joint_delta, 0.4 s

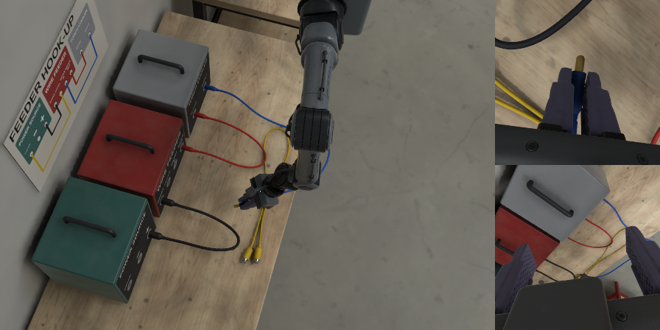R joints 149 -1 -122 85 -50 61 -120, 454 60 552, 2 13 -99, -81 -57 -9, 94. L joints -15 110 -77 119 40 -17 -76, 216 570 108, 58 12 -81, 29 -95 7, 14. Torso joints 559. Base. Camera 205 1256 1913, 1 -41 -91, -100 -6 2

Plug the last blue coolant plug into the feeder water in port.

L528466642510370534363486
